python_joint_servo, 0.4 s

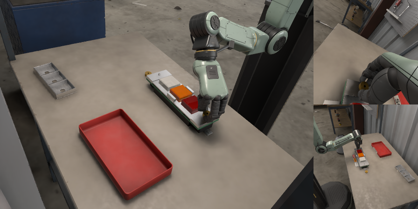R joints 19 0 112 36 -98 -64, 486 -10 72, 1 0 -100, 58 81 0, 18, tips 19 36 149, 31 73 150, 8 74 149, -13 52 68. Torso joints 761. Base. Camera 1071 214 597, -61 -44 -65, -65 75 10
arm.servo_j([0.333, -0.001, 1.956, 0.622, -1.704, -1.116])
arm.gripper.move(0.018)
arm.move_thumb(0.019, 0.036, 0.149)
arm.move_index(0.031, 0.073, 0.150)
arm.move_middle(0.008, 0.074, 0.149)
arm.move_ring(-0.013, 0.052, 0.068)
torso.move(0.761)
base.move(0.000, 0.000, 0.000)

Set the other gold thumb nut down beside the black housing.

arm.servo_j([0.335, 0.030, 1.928, 0.644, -1.762, -1.182])
arm.gripper.move(0.003)
arm.move_thumb(0.022, 0.055, 0.143)
arm.move_index(0.030, 0.063, 0.147)
arm.move_middle(0.008, 0.067, 0.147)
